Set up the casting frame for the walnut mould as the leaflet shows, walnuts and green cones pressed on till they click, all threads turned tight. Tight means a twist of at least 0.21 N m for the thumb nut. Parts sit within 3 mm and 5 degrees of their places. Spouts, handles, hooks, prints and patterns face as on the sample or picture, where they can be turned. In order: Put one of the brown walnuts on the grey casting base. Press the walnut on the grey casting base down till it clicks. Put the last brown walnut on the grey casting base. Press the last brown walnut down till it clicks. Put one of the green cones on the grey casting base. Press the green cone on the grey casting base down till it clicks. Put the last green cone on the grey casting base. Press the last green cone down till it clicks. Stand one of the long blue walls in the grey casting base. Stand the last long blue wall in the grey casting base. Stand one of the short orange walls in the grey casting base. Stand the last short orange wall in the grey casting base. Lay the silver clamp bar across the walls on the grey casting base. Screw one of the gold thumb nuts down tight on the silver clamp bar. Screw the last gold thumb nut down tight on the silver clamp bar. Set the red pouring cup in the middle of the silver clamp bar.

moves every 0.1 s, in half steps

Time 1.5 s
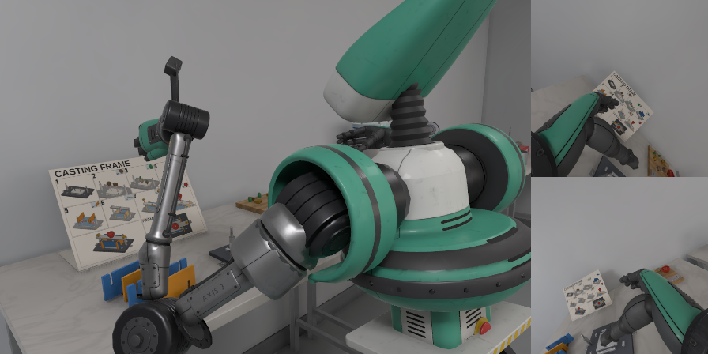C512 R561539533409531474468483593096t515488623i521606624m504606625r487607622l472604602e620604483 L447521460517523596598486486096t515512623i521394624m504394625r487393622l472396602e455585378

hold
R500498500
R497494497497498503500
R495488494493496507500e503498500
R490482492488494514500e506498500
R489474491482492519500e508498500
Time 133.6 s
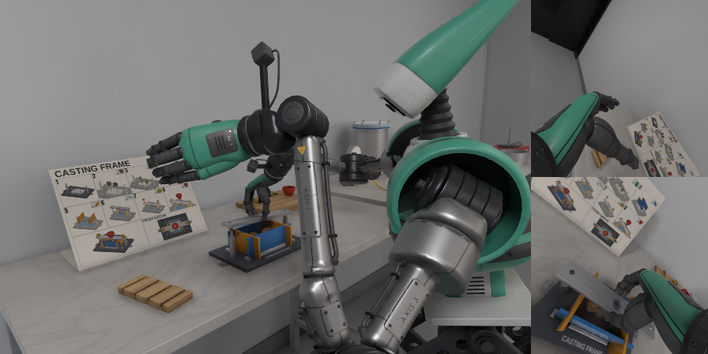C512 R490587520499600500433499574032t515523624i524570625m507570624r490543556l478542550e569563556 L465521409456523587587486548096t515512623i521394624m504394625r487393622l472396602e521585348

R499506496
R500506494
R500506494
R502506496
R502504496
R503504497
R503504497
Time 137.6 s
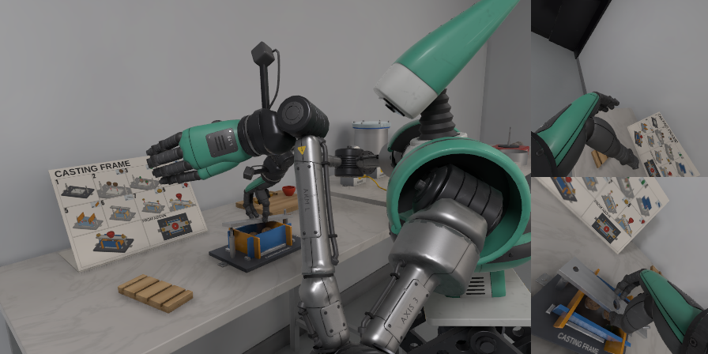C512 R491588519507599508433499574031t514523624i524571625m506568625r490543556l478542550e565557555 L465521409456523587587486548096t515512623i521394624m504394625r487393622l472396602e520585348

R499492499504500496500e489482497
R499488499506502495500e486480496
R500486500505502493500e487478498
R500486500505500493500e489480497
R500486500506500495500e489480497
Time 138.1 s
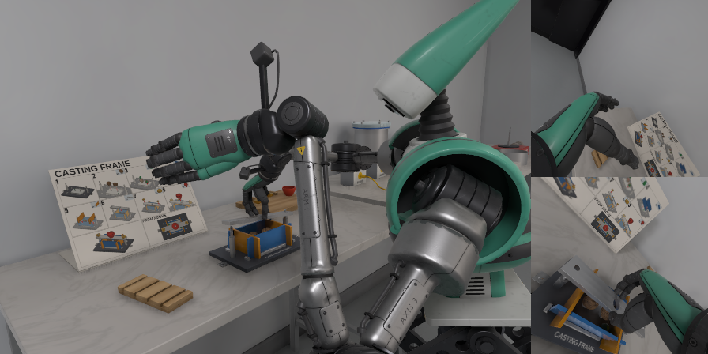C512 R491585519512599512433500574031t515523624i524571625m506568625r490543556l478542550e562553554 L465521409456523587586486548096t515512623i521394624m504394625r487393622l472396602e520585348

R500488500506500495500e489480497
R500494500504500496500e492484497
R500498500e496486498
R501504499501500499500e500488500
R503510500e501490501
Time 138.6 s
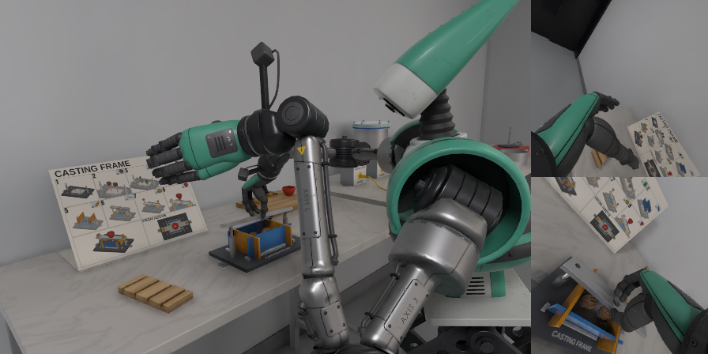C512 R491585519515598515433499574022t516529623i523570625m506561623r490543556l478542550e560549554 L465521409456523587587486548096t515512623i521394624m504394625r487393622l472396602e520585348

R500512500t501518495i499485496m500496498e501490501
R499516501e503492503
R500498500t501516496i499482496m500498500e500504500
Re500508500
R499500501
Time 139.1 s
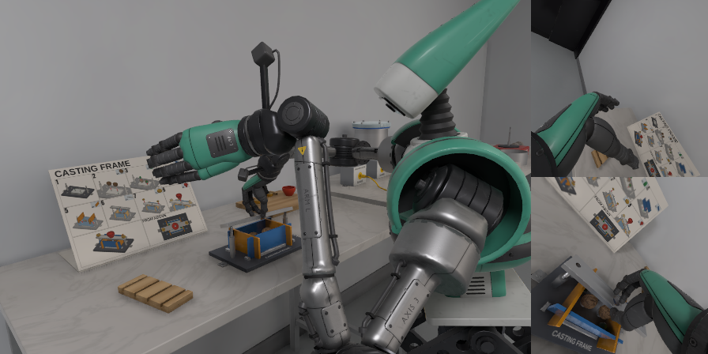C512 R491585519515598515433499574020t516530623i524570626m506558622r490543556l478542550e560548554 L465521409456523587587486548096t515512623i521394624m504394625r487393622l472396602e521585348

Rt501517495i498481495m500498500 L500498500
hold
hold
R501502499
Re506490503
R503502497
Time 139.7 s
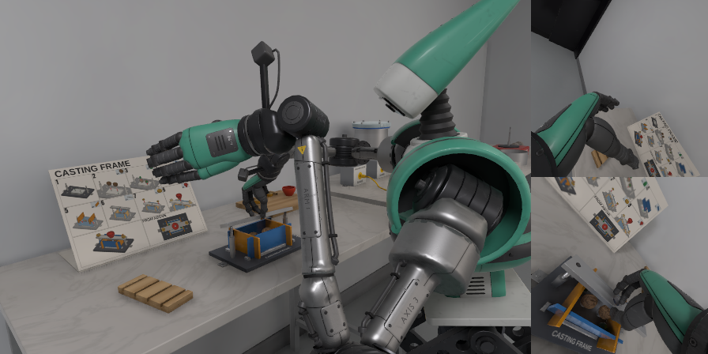C512 R491585519515598515433499574018t516530623i524571627m506557622r490543556l478542550e560547554 L465521409456523587587486548096t515512623i521394624m504394625r487393622l472396602e521585348

R504502496e503484503
hold
Rt500511497i498485496
Rt500503499i499495499
Rt500499500i500501500m500501500e501490501
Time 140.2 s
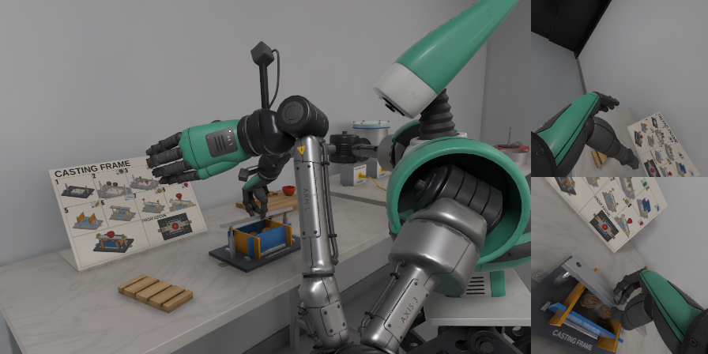C512 R491585519515598515433499574018t516531623i524572627m506557622r490543556l478542550e560545554 L465521409456523587587486548096t515512623i521394624m504394625r487393622l472396602e520585348

Rt500498500m500502500
Rt500497500i500501500m500503500
Rt500497500i500502500m500503500
Rt500494500i500505499m500508501r500499502l500499501
Rt500488501i500509499m500516503r500497503l501497503
